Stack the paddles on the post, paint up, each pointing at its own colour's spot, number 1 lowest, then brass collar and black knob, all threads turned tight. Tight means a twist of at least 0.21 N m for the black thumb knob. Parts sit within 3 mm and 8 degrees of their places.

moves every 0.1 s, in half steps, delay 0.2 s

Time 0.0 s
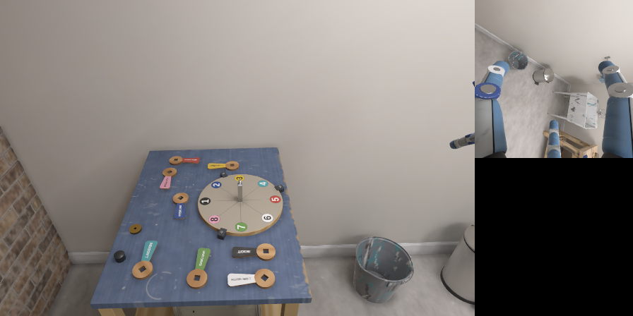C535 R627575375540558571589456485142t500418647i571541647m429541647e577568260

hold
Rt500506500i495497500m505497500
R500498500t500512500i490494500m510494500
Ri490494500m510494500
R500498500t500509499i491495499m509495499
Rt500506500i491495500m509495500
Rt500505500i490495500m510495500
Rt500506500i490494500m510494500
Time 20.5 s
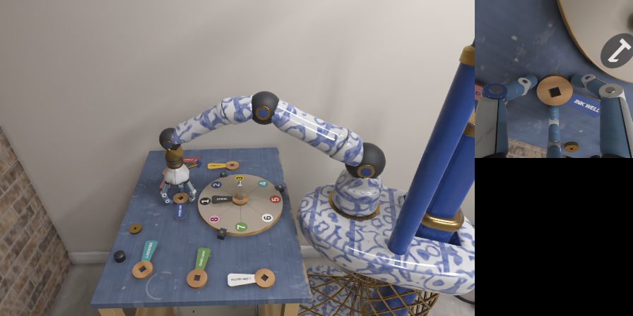C535 R443691463499600500507500400058t500464647i532519646m467519647e518598452

Rt500522492i474485488m528484487
Rt500524490i472484486m530483485
Rt500523491m529483486
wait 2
R504482499
R510460498499504498500
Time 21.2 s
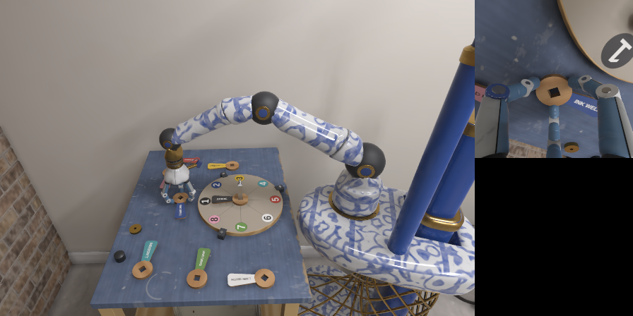C535 R443691463500600500507500400051t500467646i529516646m470517646e518598452

R526442497500530500500
R543436495500558500500
R553442493499572498500
R557454494499578498500e541438468
R557462492501580497500e541444466
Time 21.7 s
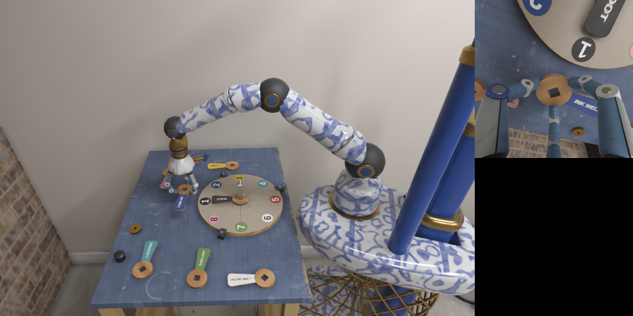C535 R450679462499600500477500403051t500467646i529516646m471517646e524588451

R557462492501582497500e540450470
R555466494499582498500
R553470493499582498500
R555472492499582498500
R555474492501582497500
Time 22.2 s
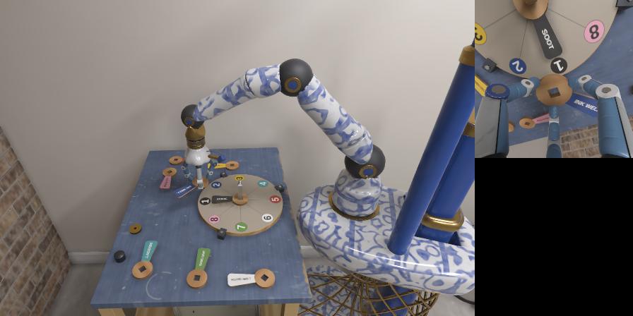C535 R466669460499600500416499446051t500467646i529516646m471517646e536572443

R557474492501580497500
R559476493499582498500m528482486
R564482493499580498500
R566484493499578498500
R565488491502572499500
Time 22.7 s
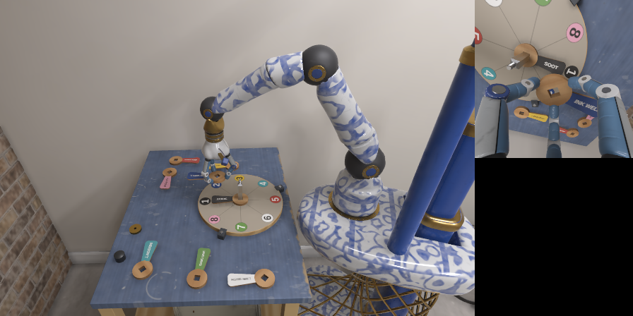C535 R481662458499600500402499521051t500467646i529517646m470517646e548562436

R563492491501564497500
R551496494499544498500
R537498497499526498500
R520498497499512498500
hold
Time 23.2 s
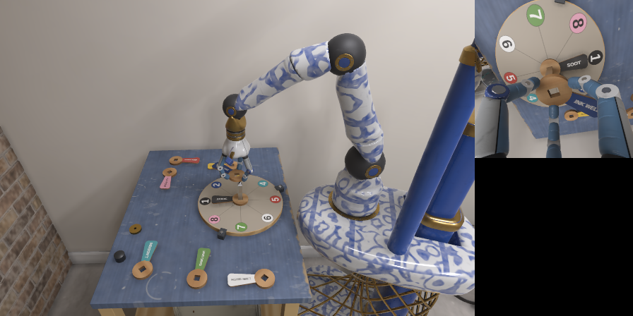C535 R497660456499600500429500570051t500467646i529517646m470517646e563555434

R500500500
hold
R500502500
R500516500
R499532498
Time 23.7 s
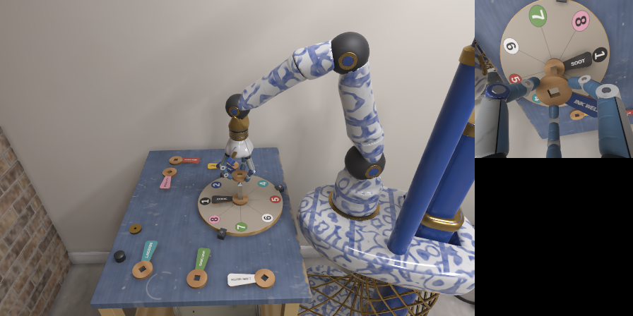C535 R499660456500600500431500573051t500467646i529517646m470517646e565555434

R499542498500502500500
R502546499
R502554499
R502562499
R502560499
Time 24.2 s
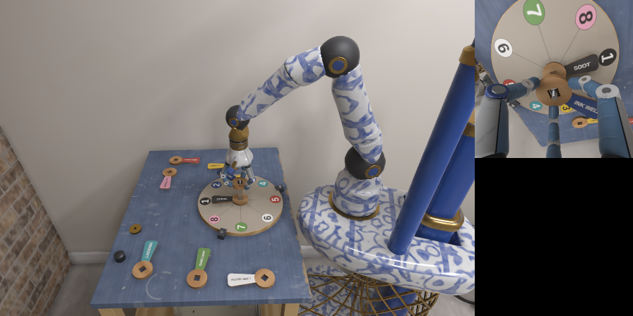C535 R499670456500600500432500573051t500467646i528517645m470517646e559557433

R502550499
R502538499
R501526497
R501514497
hold
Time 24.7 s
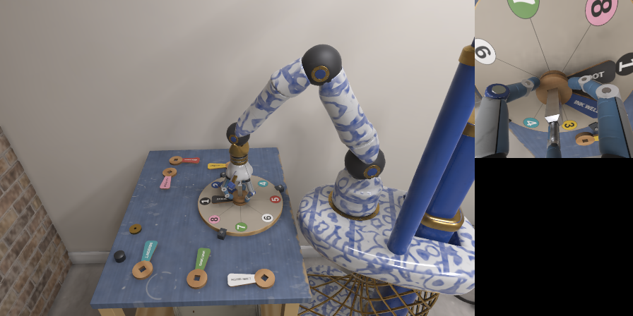C535 R499684456500600500432500573051t500467646i528517645m470517646e550561434

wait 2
Rt500511497i486492495m515490495
R501502497t500501500i499500500m501500500
R502500499t500499500i501500500m499500500
R502496499t500498500i501500500m499501500
R502478499500498500500t500498500i501500500m499500500
R500452500500496500500t500497500i502500500m498501500
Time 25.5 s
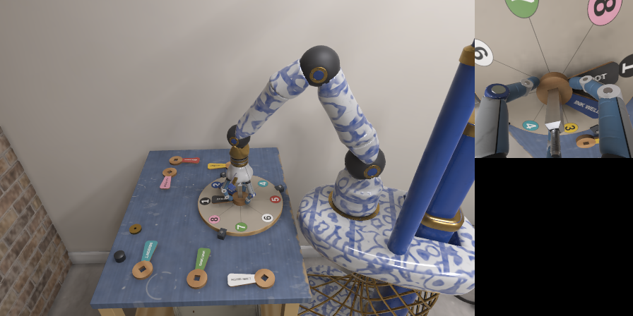C535 R499685455500600500432500573055t500466646i530519646m468518646e549562434

R500430500500490500500t500492500i507503500m494503500
R499414503500486500500m495503500
R497412520501482502500t500494500i506503500
R494420541502478506500i503502501
R491450567505476509500
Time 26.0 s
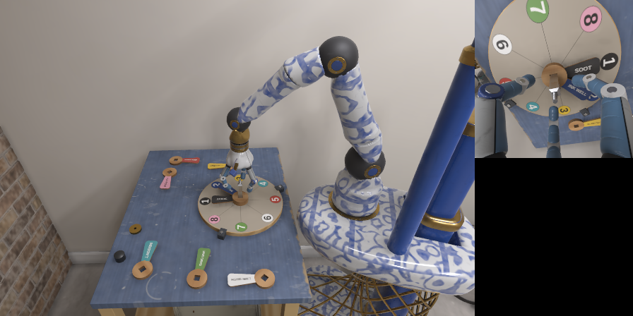C535 R499668456499600500426499567068t500458646i536521646m463521646e559557434

R488484588509476512500
R488506599512476515500
R489516598515476518500
R491526595517476517500m499501500
R490536593519476516500
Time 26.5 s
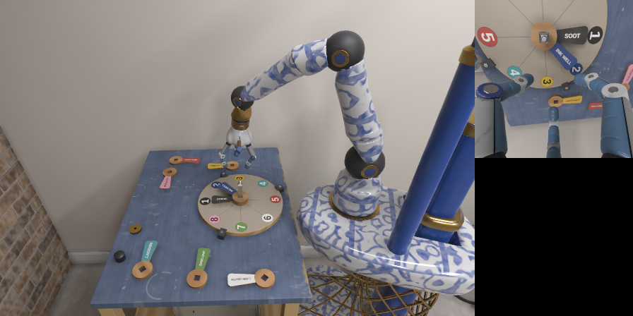C535 R496661478488599506413486548071t500456646i538522647m463521646e564555439

R489544590521478516500
R491550584522480513500
R493550573521484509500
R493548560516488509500
R493538545514492508500
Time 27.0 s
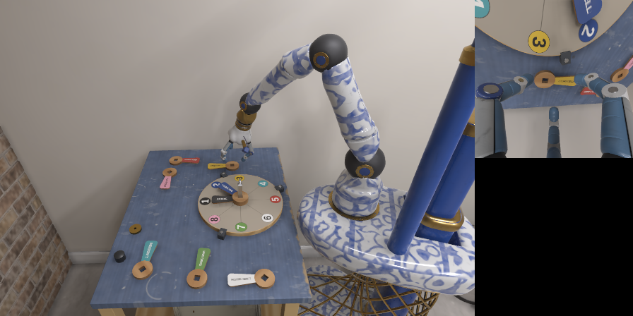C535 R493672502473594519408469525072t500456646i538522647m462522646e557559449

R497526531508496505500
R499512513
R500504504
hold
hold
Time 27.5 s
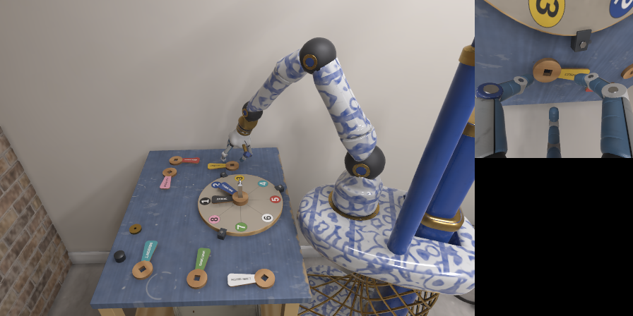C535 R492679512468591525409463517072t500456646i538522647m462522646e553563457

R498510501492498490500e477512496
R497520503485498478500e458526503
R495528504478496470500e448540515
R498530507473496463500e440552527
R498532507475496467500e443556530
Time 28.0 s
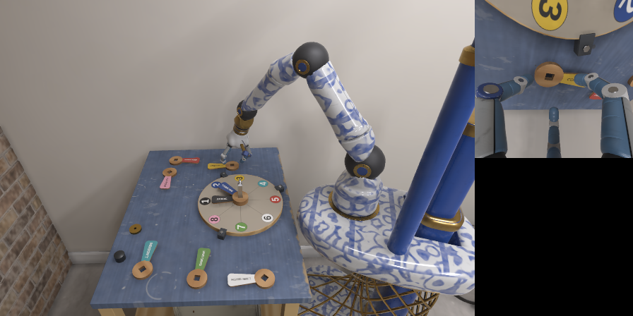C535 R491682512478596517405475518072t500456646i538522647m462522646e549566458

R498534505482498475500e455554529
R499532503491500486500e473538521
R500528500496500495500e485520512
R499518498e493508505
Re498504501
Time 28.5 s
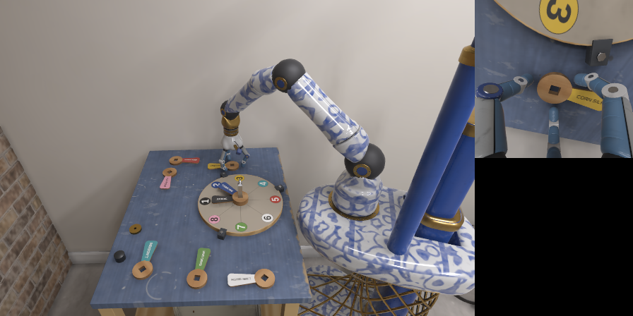C535 R492691513500600500402500519072t500456646i538522647m462522646e536579464

R502508499500500500500
Rm500501501
hold
Rt500502500i498499500m502499501
Rt500508501i493496501m507496501
Rt500512501i490494501m510494501
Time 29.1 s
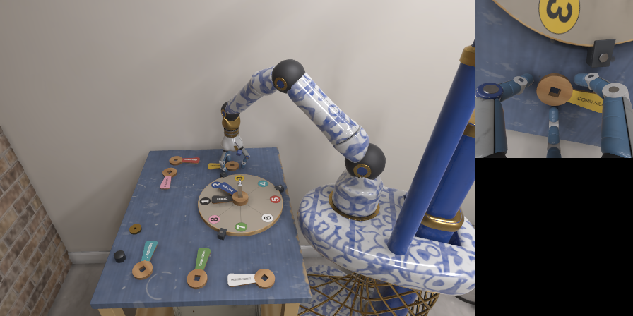C535 R492691513499600500402499518072t500456646i538522646m462522646e536580465

Rt500511500i490494500
Rt500506500i490495500m510495500
Rt500503500i495497500m505498500
Rt500505499i494497499m506497499
Rt500514495i482490494m518490494
Rt500523491i472484487m528484487
Rt500523490i470482485m530483486
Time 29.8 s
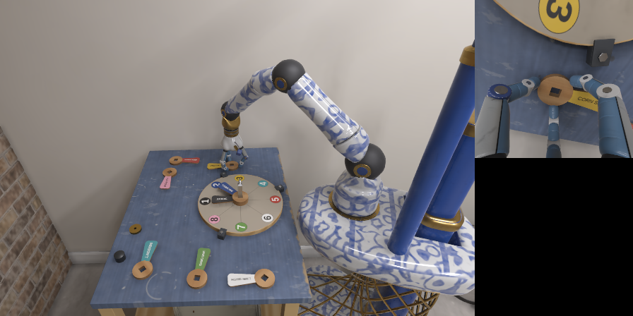C535 R492691513499600500402499518054t500468647i532518647m468518647e536580465

hold
Rt500522490i470483485
Ri470483486
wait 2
R500486496
R502464489499502498500
R505442473500520500500
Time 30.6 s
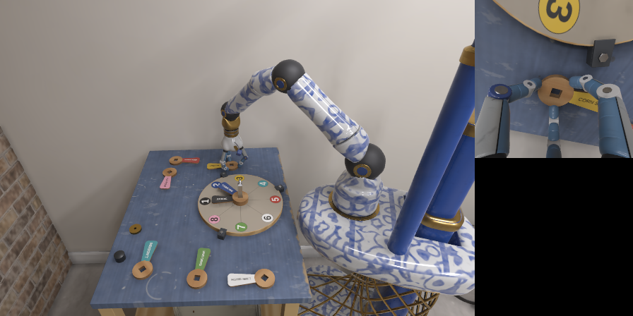C535 R492691512500600500402500518050t500470646i530518646m470517646e536580465

R506432453500540500500
R507436433499554498500t500522491m530483486
R509442422499566498500
R512448417499574498500
R512452417499578498500
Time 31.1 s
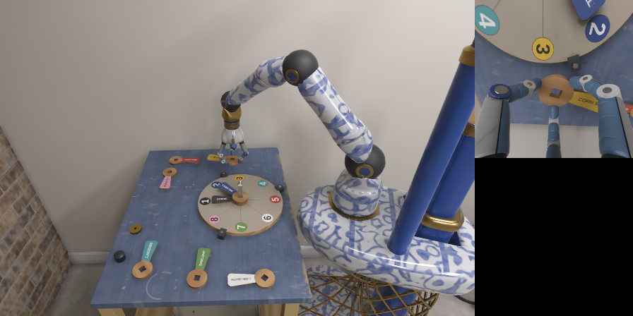C535 R493675500500600500413500549050t500470646i530518646m470517646e541570454

R511456415499580498500
R512462412499578498500
R513468408501576497500
R511474408501572497500
R511482415500562500500
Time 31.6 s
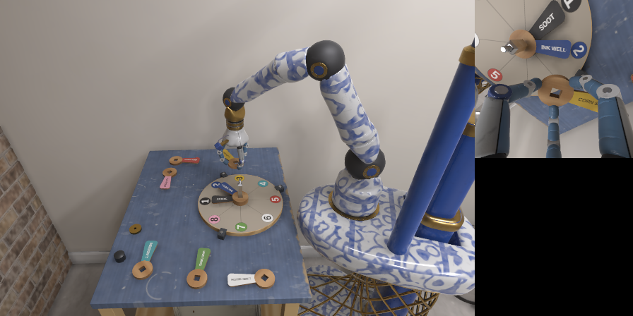C535 R496663476500600500469500595050t500470646i530518646m470517646e552560437

R511490426500548500500m531484485
R507496444498532501500
R505498462497518499500
R504500482499508498500
hold
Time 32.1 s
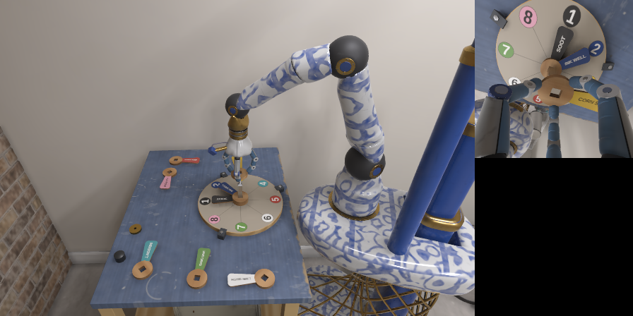C535 R499660456499600500515500599050t500471646i530518646m470518646e563556429

hold
hold
R499514498498502501500
R499532498
R499540498500502500500
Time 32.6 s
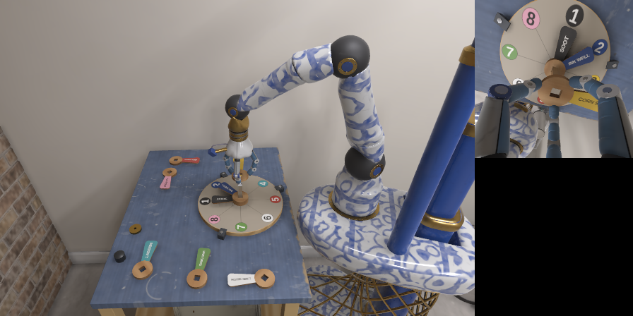C535 R499660455500600500517500598050t500471646i530518646m470518646e563555429

R499542498e472512487
R500548500
R500554500
R502552499t500521491i469483485
R502544499
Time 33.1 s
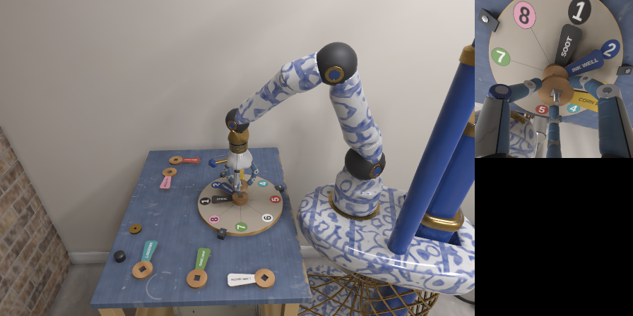C535 R499673455500600500519500598050t500471646i530518646m470518646e556558426

R502534499
R502524499
hold
hold
hold
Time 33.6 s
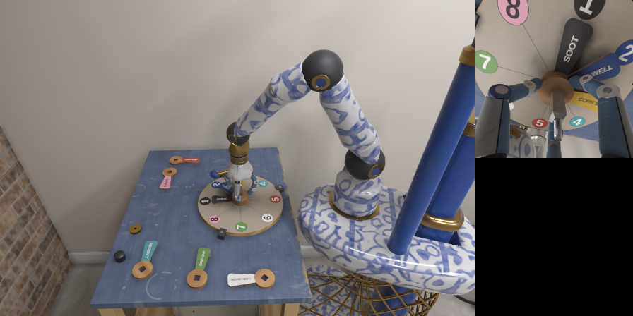C535 R499682455500600500519500598050t500471646i530518646m470518646e549562426

R499502498t500511497i483491495m516491495
Rt500501500i499500500m501500500
Rt500499500i501500500m499500500
R500498500t500499500i501500500m499501500
R500478500500496500500t500498500i502500500m499501500
R496450500500490500500t500497500i502501500m499501500
R492424501500480500500t500489500i507504500m493504500
R485410501499468498500t500489500i506503500m494503500
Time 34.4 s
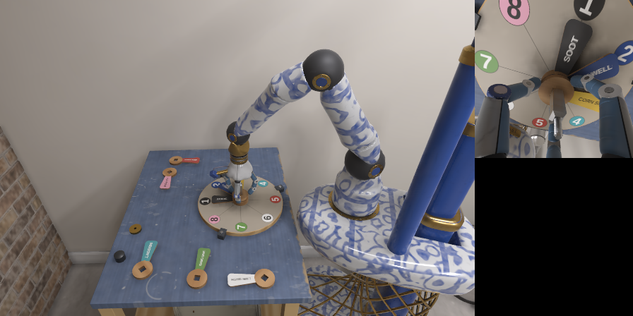C535 R498681455500600500517500598056t500468646i533519646m467519646e550562426

R471408490500458500500i504502500m496502500
R456416478501454502500
R438442459500454506500
R422470446502454510500
R418488439502452512500
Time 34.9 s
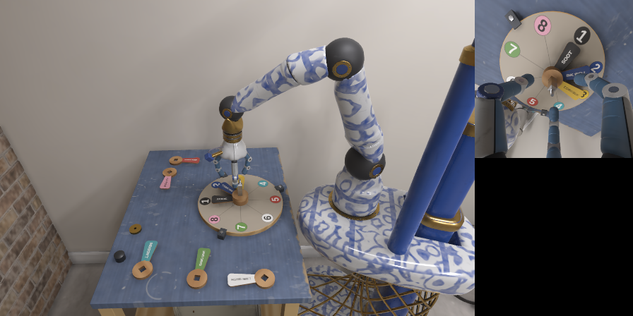C535 R492658452499600500486500599071t500457646i538522646m462522646e560556428

R416496435502450512500
R417498433501450515500
R417498433502450516500
R419498432504450518500
R420502429505448519500
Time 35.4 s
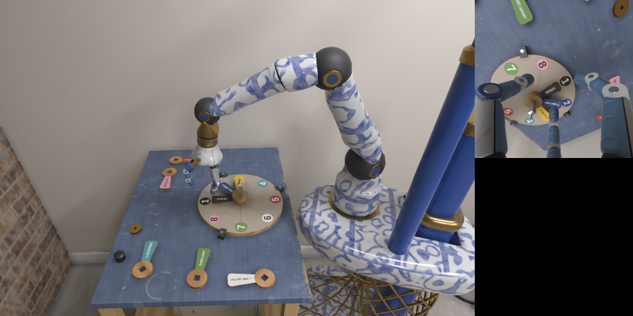C535 R470654436489599500444494583071t500457646i538522646m462522646e552561424

R424508428505450519500
R426512427507450519500
R428520427508448521500
R430528428508450521500e464536479
R432536427508450522500
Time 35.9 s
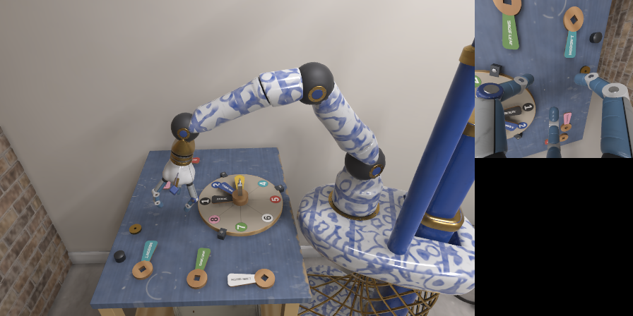C535 R448655417474597497414479547071t500457646i538522646m462522646e541569420

R434544426510452522500
R441550432510454522500
R443556434510456522500
R448554440510462520500
R455550448508470516500
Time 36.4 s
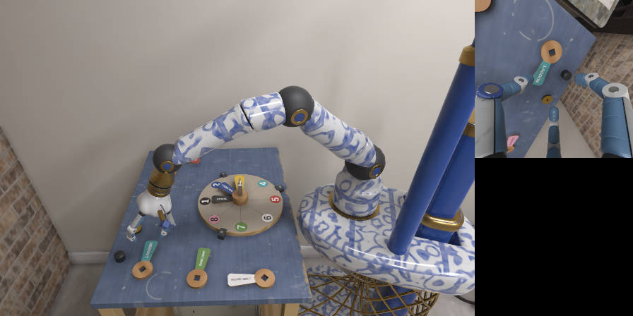C535 R430665397460591491408460501071t500457646i538522646m462522646e530581414

R466538461504480511500
R478526474501488508500
R488514490
R497504497
hold
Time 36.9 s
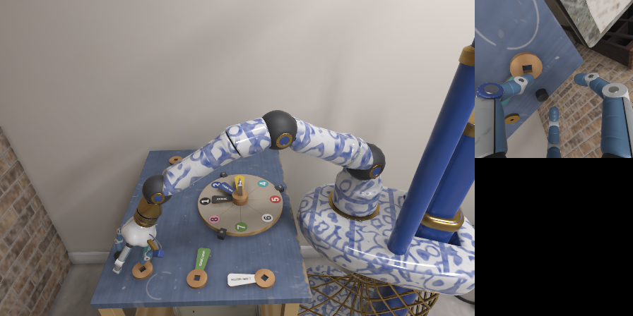C535 R419677384453587486416451476071t500457646i538522646m462522646e522593411

hold
R498510501501500502500
R497522503
R497526503499500503500
R496524501
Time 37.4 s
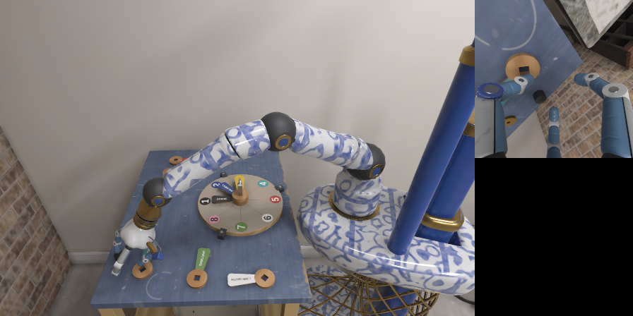C535 R418678384451586486417450476071t500457646i538522646m462522646e522594411

R498520501
R503516501
R515510505502500493500
R526504507505500485500
R536504510508500480500
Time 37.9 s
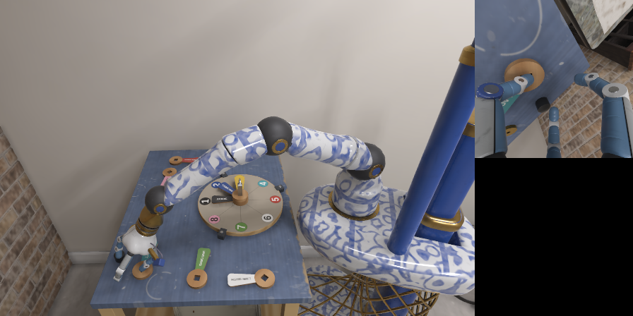C535 R417685384451586486418449476071t500457646i538522646m462522646e520597411

R541506512506500476500
R536504510505502479500
R524502508503500486500
R514502503
R504502500501500497500
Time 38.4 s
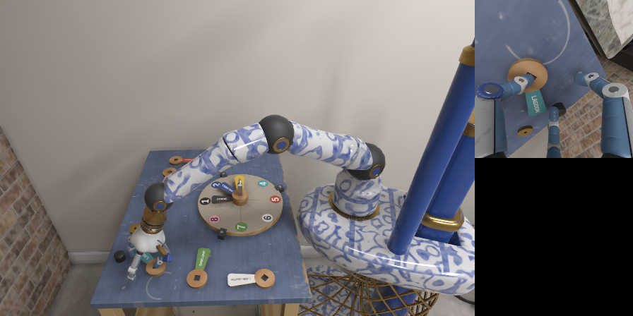C535 R427686387466594490410465475071t500457646i538522646m462522646e521596411

hold
hold
R501484502499504498500
R503470501498508494500
R510474503497522486500
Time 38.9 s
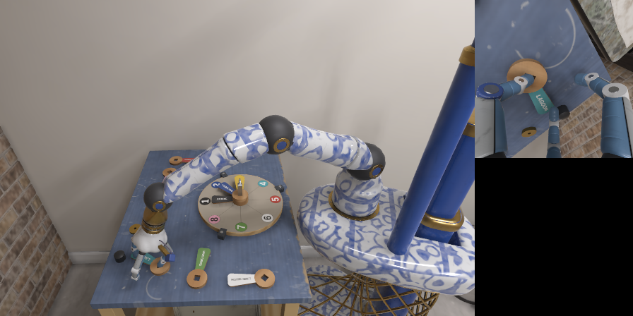C535 R429687387469595491409468474071t500457646i538522646m462522646e521596410

R517488506497536480500
R524500506497544475500
R526508507498548473500
R526514505501548474500
R523520504502544476500
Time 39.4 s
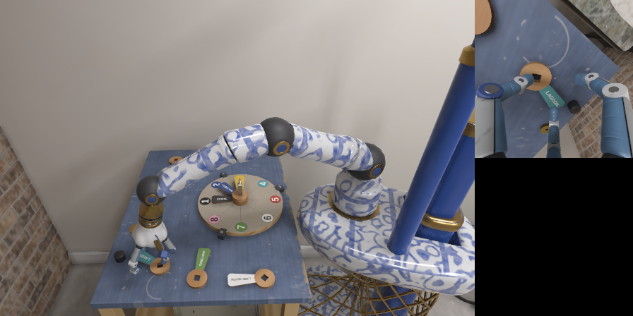C535 R433682389481598495402481499071t500457646i538522646m462522646e520597409

R516526503501536480500
R508532504503526486500
R503530503502512493500
R501524502
R500514500500500500500
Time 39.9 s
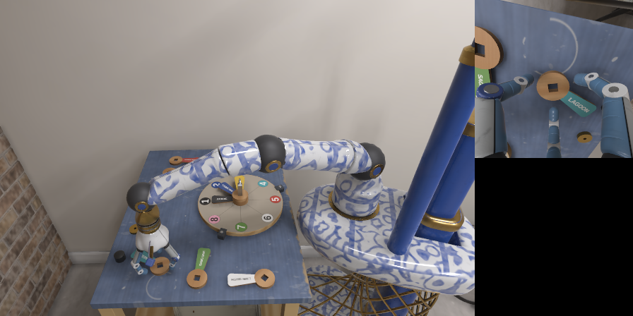C535 R438689390499600500406499535071t500457646i538522646m462522646e516609407

hold
hold
Rm500500501
Rt500502501i498499501m502499501
Rt500508501i493496501m507496501
Rt500512500i490494500m510494500
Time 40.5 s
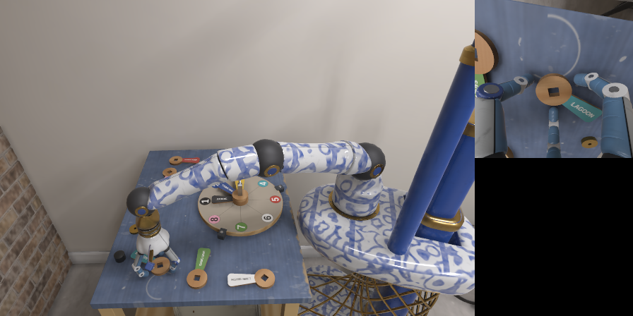C535 R438691390500600500407499537071t500457646i538522646m462522646e516611407

Rt500507500i490494500m511494500
R502508499t500506500i495498500m510495500
Rt500503500i500501500m501500500
Rt500510497i489494497m511494497
Rt500518493i477487491m522487491
Rt500524489i469481484m531482485
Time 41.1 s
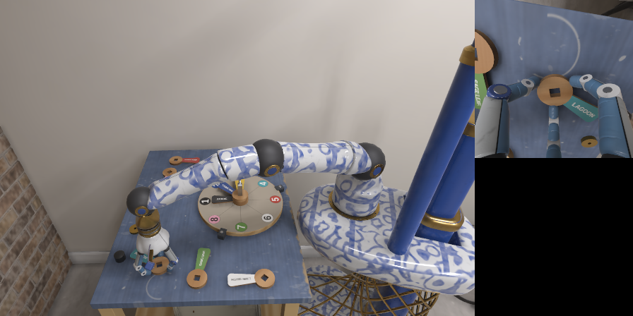C535 R438691390500600501407499536055t500467647i532518647m468519647e516611407

Rt500522490i470482485
hold
Rt500521491m529483487
Ri471483486
R502502499
R503484503
R510460509500504500500
R525440527500518500500
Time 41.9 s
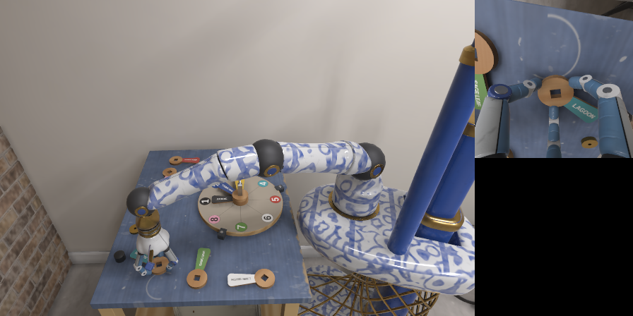C535 R438691390500600500407500536051t500471646i530517646m469518646e516611407

R542436544500532500500
R556446560499544498500i470483486m530483486
R564454570501554497500
R565460572502560499500e554424508
R568460573502566499500
